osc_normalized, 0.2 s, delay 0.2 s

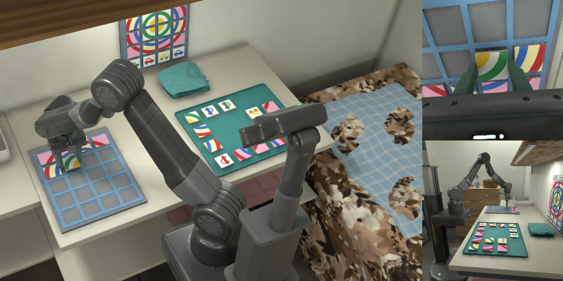R 546 271 41, 0 1 -100, 1 100 1, 50. Base. Camera -678 526 1473, 57 -37 -74, -47 -88 7

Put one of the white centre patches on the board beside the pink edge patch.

[0.001, 0.000, -0.036, 0.000, 0.000, 0.000, 0.15, 0.000, 0.000, 0.000]
